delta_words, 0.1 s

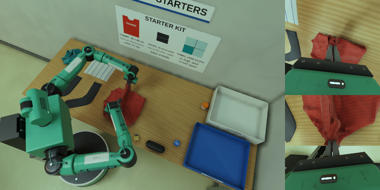R -210 1334 547, -20 98 10, 91 22 -35, 4. L -81 1337 842, -19 98 7, 91 21 -37, 4. Base. Camera 2303, 2 88 48, 100 -3 0

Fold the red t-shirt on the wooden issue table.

R right 0 tipaway 0 close 2 L away 1 tipaway 0 close 1 B538473500
